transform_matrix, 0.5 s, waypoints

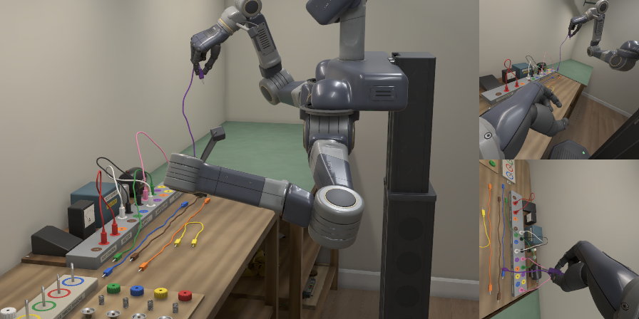R 458 -318 433, 27 -34 -90, 79 62 1, 1, tips 17 36 124, 16 57 125, 6 45 63, -10 43 56, -22 42 51. L 305 239 242, -57 -60 -56, -63 75 -17, 14, tips 15 -26 124, 15 -67 125, 7 -44 74, -10 -40 66, -21 -39 59. Base. Camera 85 1769 681, 12 -96 -24, -99 -12 0
right matrix: -0.552 0.788 0.272 0.458 0.712 0.615 -0.338 -0.318 -0.433 0.007 -0.901 0.433; gripper: 0.001; thumb: 0.017 0.036 0.124; index: 0.016 0.057 0.125; middle: 0.006 0.045 0.063; ring: -0.010 0.043 0.056; little: -0.022 0.042 0.051
left matrix: -0.527 -0.634 -0.565 0.305 -0.263 0.754 -0.601 0.239 0.808 -0.168 -0.565 0.242; gripper: 0.014; thumb: 0.015 -0.026 0.124; index: 0.015 -0.067 0.125; middle: 0.007 -0.044 0.074; ring: -0.010 -0.040 0.066; little: -0.021 -0.039 0.059
base: 0.000 0.000 0.000

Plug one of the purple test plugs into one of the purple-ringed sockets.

right matrix: -0.551 0.792 0.263 0.458 0.719 0.611 -0.332 -0.317 -0.424 0.006 -0.906 0.434; gripper: 0.000; thumb: 0.017 0.049 0.120; index: 0.018 0.044 0.120
left matrix: -0.527 -0.635 -0.564 0.305 -0.262 0.754 -0.603 0.240 0.808 -0.170 -0.564 0.242; thumb: 0.016 -0.027 0.124; middle: 0.007 -0.044 0.073
base: -0.023 -0.096 -0.102
